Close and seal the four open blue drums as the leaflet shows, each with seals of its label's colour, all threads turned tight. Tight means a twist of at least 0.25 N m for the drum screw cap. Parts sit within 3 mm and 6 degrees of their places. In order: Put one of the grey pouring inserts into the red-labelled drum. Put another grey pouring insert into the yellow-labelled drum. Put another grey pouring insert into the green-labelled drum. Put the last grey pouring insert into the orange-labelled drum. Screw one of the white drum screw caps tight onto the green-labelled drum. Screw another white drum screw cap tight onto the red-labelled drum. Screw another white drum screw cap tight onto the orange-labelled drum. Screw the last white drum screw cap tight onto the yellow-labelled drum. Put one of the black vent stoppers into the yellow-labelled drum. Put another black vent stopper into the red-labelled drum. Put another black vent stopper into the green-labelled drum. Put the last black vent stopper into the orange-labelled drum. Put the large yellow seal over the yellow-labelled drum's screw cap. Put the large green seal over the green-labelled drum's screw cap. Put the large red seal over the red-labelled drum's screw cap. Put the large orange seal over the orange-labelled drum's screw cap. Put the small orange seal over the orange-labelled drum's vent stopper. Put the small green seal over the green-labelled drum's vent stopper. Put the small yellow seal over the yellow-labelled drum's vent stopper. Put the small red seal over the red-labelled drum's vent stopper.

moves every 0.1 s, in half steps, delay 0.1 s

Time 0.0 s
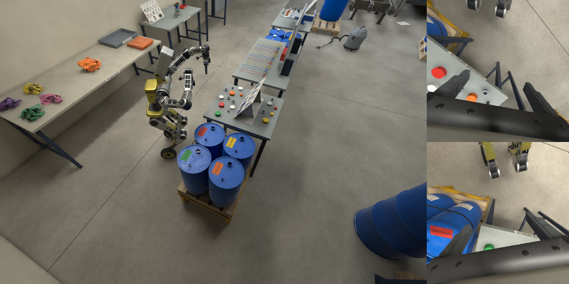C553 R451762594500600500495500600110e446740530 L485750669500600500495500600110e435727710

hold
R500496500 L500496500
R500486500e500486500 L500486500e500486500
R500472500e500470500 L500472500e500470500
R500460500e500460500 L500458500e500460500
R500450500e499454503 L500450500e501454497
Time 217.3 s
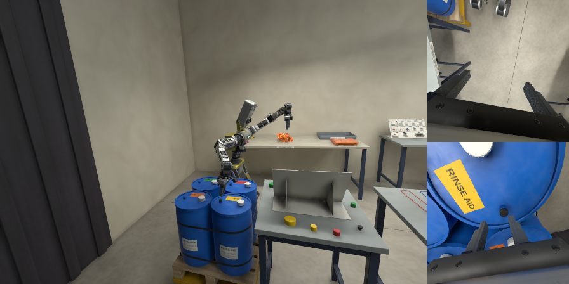C512 R505661564481598508458500409043e506588628 L681585732500600500544500590110e658562792

R568500573497500490500
R568502573497502490500
R568502573497502490500
R567502572497500490500
R562500565497500490500
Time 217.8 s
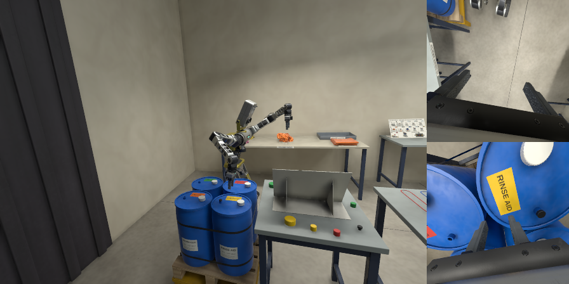C512 R524660585490599504458500409043e497573639 L681585732500600500544500590110e658562792

R554500558498500492500
R533500535
R513502512
hold
hold
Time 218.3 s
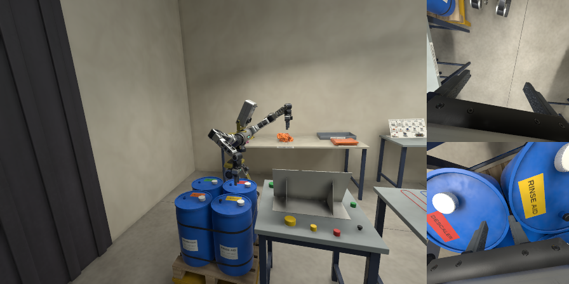C512 R533660595494600503458500409043e497570641 L681585732500600500544500590110e658562793

hold
hold
B503500503
B510500511
B521500523
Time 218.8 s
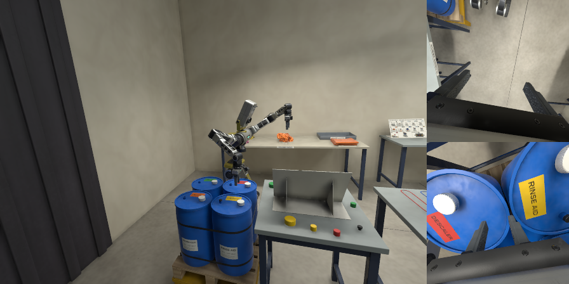C512 R536661594494600503459500409043e499570640 L682584733500600500543500590110e659562793

R504500500500500500500 L504502500 B533501537
R506500499 B544502549
B553503558
L504502503 B559504565
R503500501 B563504571
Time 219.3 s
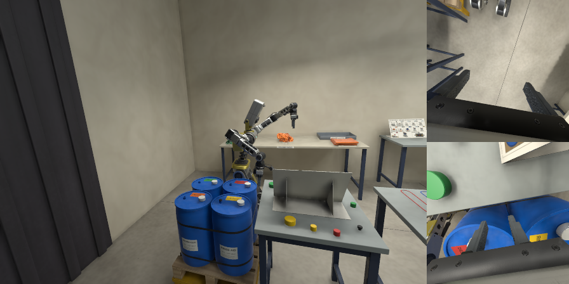C512 R589661584494600502477501403043e543570622 L706584748500600500526500597110e671562803

B565504574
B566504573
B564504570
B559504566
B552504559
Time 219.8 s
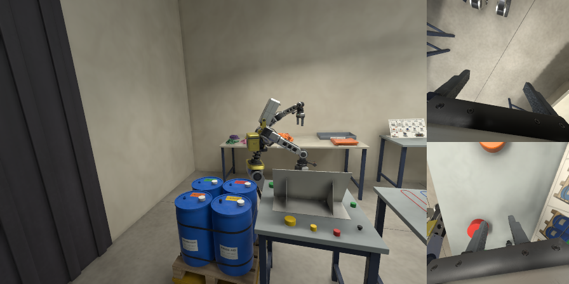C512 R664661587493600500503500400043e610570612 L733585777500600500499500600110e685562820

B544503550
B534501538
R496500497 B522500526
R495500498 L496498496 B511500513
R495498498 L496498496
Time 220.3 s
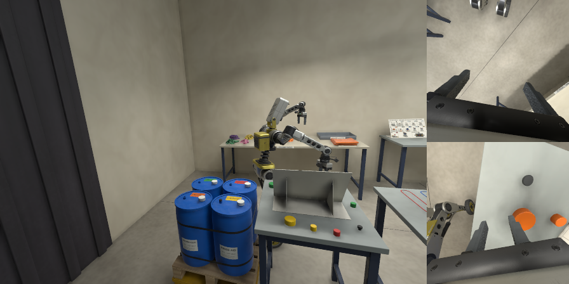C512 R698661595493600499516500401043e640570613 L743585793500600500486500599110e689562829

hold
R499500498
hold
hold
hold
R519500479499500498500
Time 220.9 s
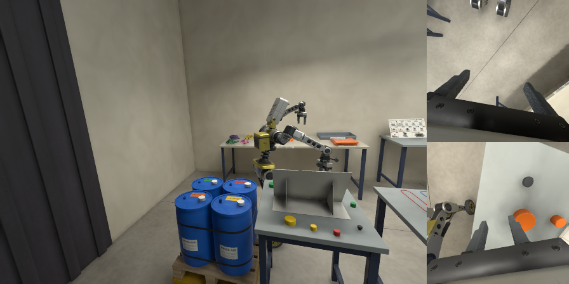C512 R697660595494600499516500401043e641570613 L742585792500600500486500599110e690562829

R539500458500500496500
R553502445502500495500
R559500439501500493500
R556500441501500493500
R547500450499500494500
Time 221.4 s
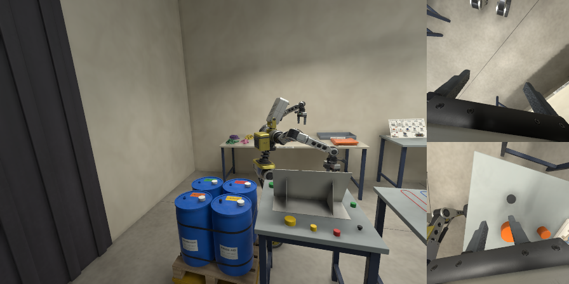C512 R709660583498600500516500401043e650580609 L742585792500600500486500599110e690562829

R528500471
hold
hold
R500500500
R500504500
